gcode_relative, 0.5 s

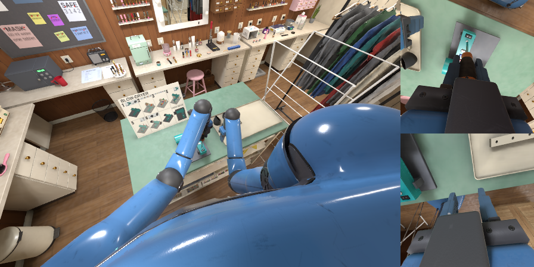R 441 -370 122, 0 0 -100, 0 -100 0, 42. L 457 -211 225, 0 0 -100, -15 99 0, 30. Base. Camera 95 -30 860, 50 -23 -83, -42 -91 0

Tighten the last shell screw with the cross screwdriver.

T2 G91 G1 X1.1 Y-1.9 Z-0.2 A0.0 B0.0 C60.3 S0.3
